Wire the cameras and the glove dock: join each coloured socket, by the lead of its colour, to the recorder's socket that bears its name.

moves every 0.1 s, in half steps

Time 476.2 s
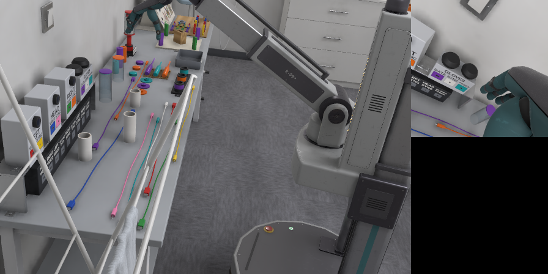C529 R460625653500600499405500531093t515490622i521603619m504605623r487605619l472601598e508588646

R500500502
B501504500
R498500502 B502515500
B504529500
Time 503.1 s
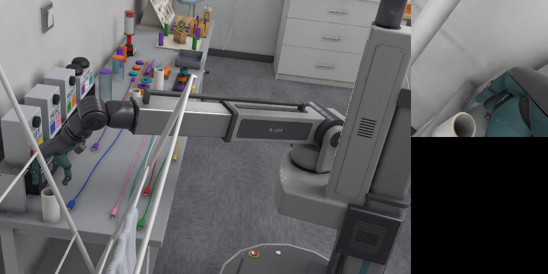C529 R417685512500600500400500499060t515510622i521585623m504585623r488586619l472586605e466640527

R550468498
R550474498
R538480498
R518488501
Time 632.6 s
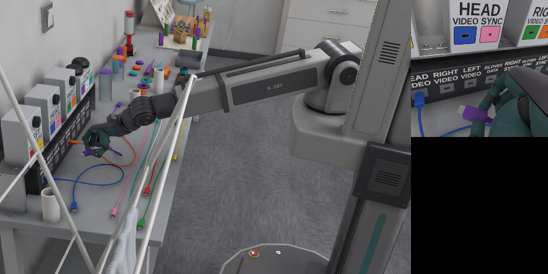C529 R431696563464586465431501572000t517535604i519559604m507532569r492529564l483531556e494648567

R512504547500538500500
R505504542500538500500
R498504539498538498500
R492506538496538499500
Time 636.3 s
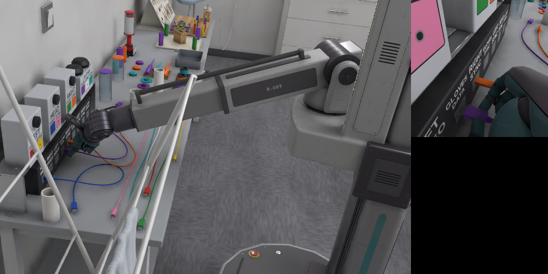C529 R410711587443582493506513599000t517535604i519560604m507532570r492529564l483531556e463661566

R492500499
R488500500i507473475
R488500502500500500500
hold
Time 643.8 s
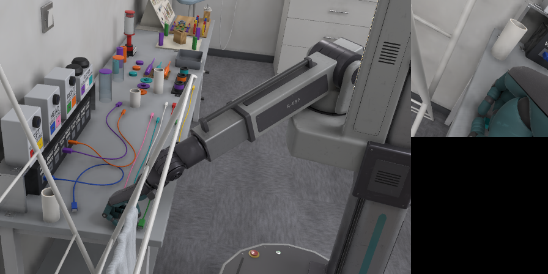C529 R463718507496598480401500517000t518537604i519557604m507536587r491532579l482532571e513661529

R502504534500494500500t500501500i500501500m500501500r500499499l500501500
R501498540500494500500m500501501l500500501
R501500542500494500500
R503500540500494500500i499502501
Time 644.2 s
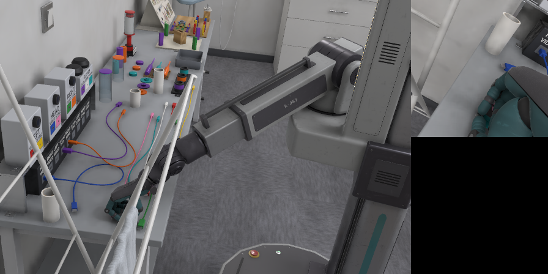C529 R463719513497598480401500513000t518539604i519557603m507537586r491531578l482532570e513661536

R503500540500494500500
R500498538500494500500
R500494536i500499500
R502486522498498498500
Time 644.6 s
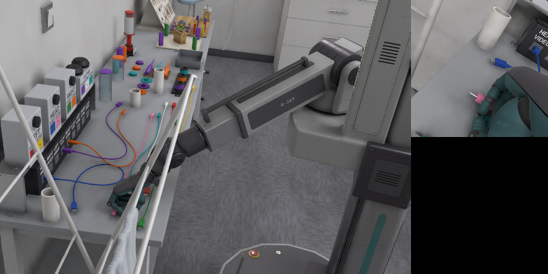C529 R464719521498598479400500509000t518539604i519558604m507537587r491531579l482532570e514660544

R500478512494496499500
R500480522484494501500
R499488543476494500500
R500492559469492499500
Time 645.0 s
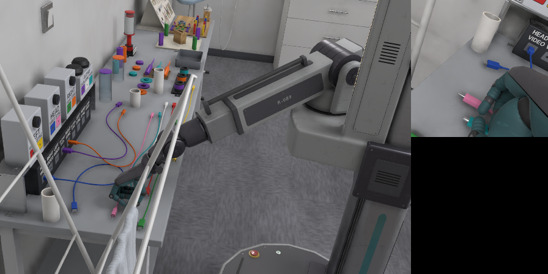C529 R464715527499595469400501505000t518538604i519557604m507537587r491531579l482532570e514658553

R498492561468492501500
R496492551472494503500
R498494537480494501500
R499498518
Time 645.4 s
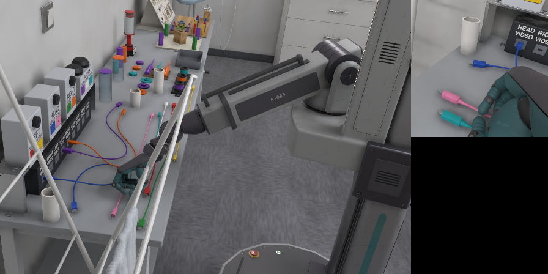C529 R464713536500588452400500501000t518539604i519557604m507537587r491531579l482532570e514660569

hold
hold
R502504486498500500500t500498500i500502500
R501510471498498500500t500494501i499505501
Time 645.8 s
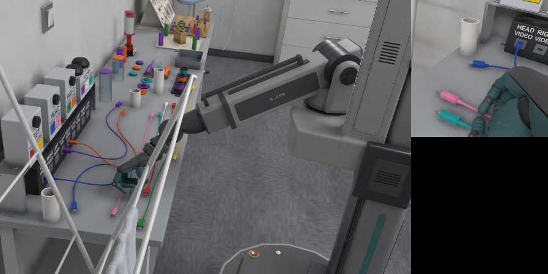C529 R464713536500587450400500499000t518538604i519557604m507537587r491531579l482532570e514661569

R502514465498496500500t500492500i499508501
R503514467
R502516477500498500500
R502518488
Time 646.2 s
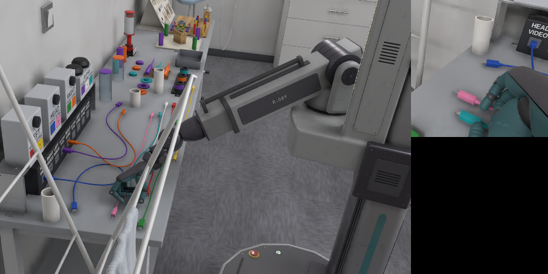C529 R465716530501586450400500497005t517531604i518565605m507537587r491531579l482532570e514664564

R499520494
R498518498
R498510500
hold
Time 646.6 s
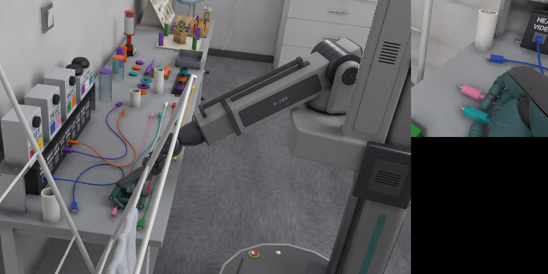C529 R465720528501586450400500497006t518530604i518565605m507537587r491531579l482532570e513667563

hold
Rt500503500i500497500
Rt500505500i501496500
Ri501496500
Ri501495499
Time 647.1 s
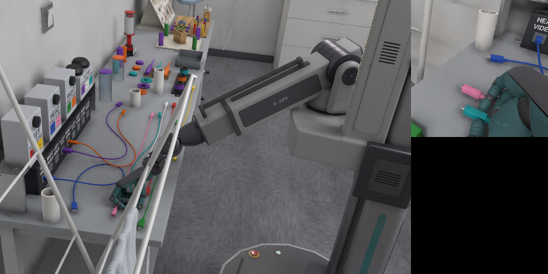C529 R465720528501587450400500497000t518535604i519561605m507537587r491531579l482532570e514667563

Ri500495499
Rt499501500i500495499
Rt500502498i501496498m500499499r500500499l501500500
Rt501511494i503488493m500498496r501499496l501500497
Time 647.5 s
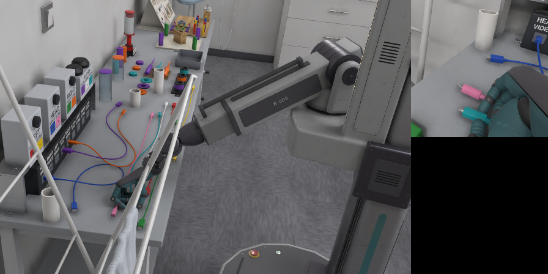C529 R465720528501587450400500497000t518535604i519558604m507537587r491531579l482532570e514667563

Rt502519488i504482486l502499496
Ri504483487m500498496r501499496
Rt502521487i504482486m500498496r500499496l502499496
Rm500498496r500499496l501499496
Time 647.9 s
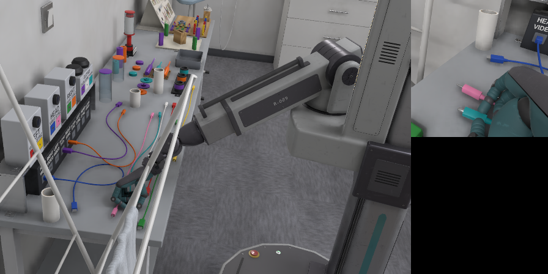C529 R465720528501587450400500497000t518536604i520556603m507534581r492530574l484531565e514667563

Rt503521486m500499496r500499496
Rm500499496r500499496l501499496
Ri504482486m500499496r500499496l501500497
R498496500m500499496r500499496
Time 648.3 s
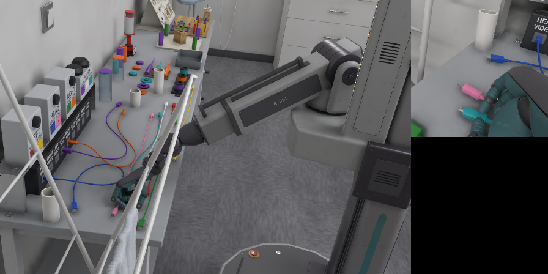C529 R465720528501587450400500497000t518537604i519556603m507532576r492529570l484530560e514667563

R498488500m500499496r500499496l500501498
R498480502t503519487i504483487m500499496r500499496
R500476502t502515491i503487491m500500496r500500496l500500498
R500480502t501510494i502491494m500500497r500500496l500500498
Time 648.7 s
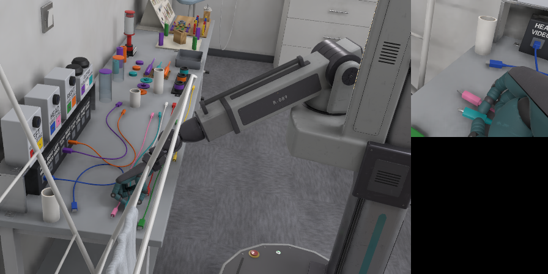C529 R465716528501587450400500497000t518537604i519556603m507532571r492528567l484530557e514664563

Rm500501497
Rr500500497l500501499
Rl500501500
hold
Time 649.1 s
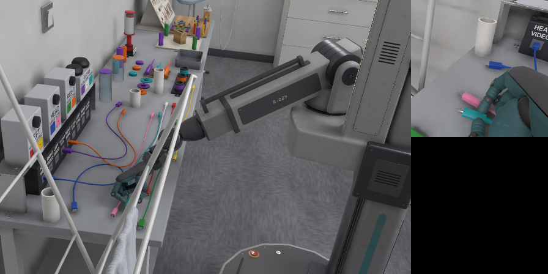C529 R465715528501586450400500497000t517537605i520557604m507532569r492528564l483531556e514663563

R498490502
R498472502
R499458506500506500500
R502458514500516500500
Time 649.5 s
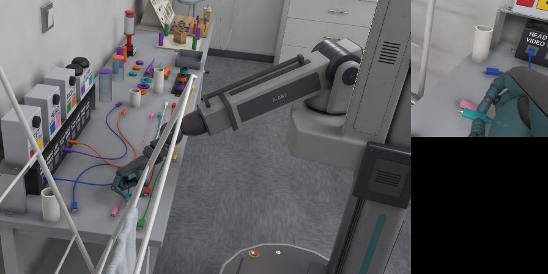C529 R465709529500587450400500500000t517537605i520557604m507532569r492528564l483531556e515658563

R504464522498524500500
R504472526500532498500
R505476528500536498500
R505478530500538500500t502511493i501489493r500501499l501500501
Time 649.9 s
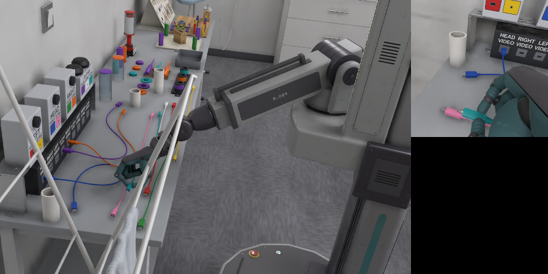C529 R466703534489586451403501524000t517537605i520557604m507532569r492528564l483531556e521652562

R501478528500540500500t502513492i502487492
R494480525500540500500t503515490i502486490
R490484524502538500500t503517488i502484488
R490484524502538500500t503519487i503483487
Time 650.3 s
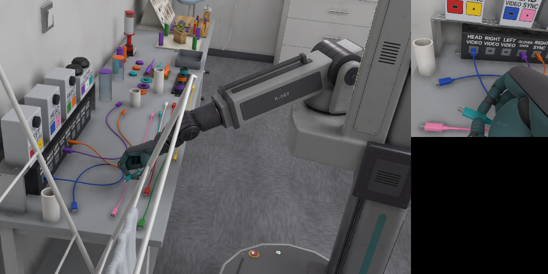C529 R465699539477587455412501547000t518537605i519556603m507532569r492529564l483531556e525649559

R490482526500540500500t503521485i504482485
R494480527500540500500
R497480531502538500500
R498480539502538500500
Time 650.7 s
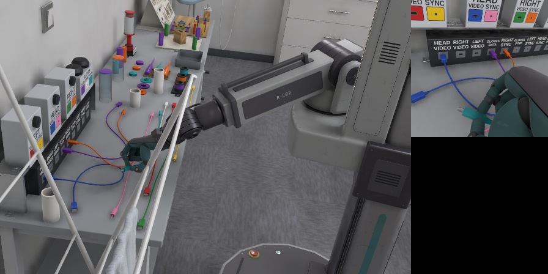C529 R463695546465587466431500572000t518537604i520556603m507532569r492529564l483531556e525645554

R495482556500540500500
R492486576500538500500
R490492595500534500500
R487496606500530498500
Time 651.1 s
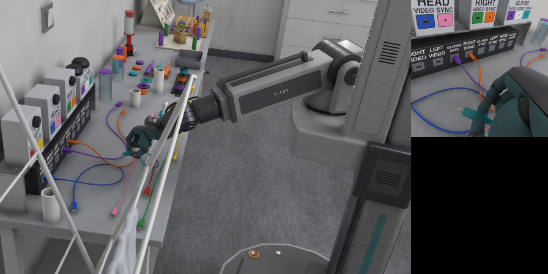C529 R462692563457587476452501588000t518537604i520556603m507532569r492529564l483531556e523643558

R480502611502526498500
R472508610502522500500
R467510607502520500500
R467510605500520500500
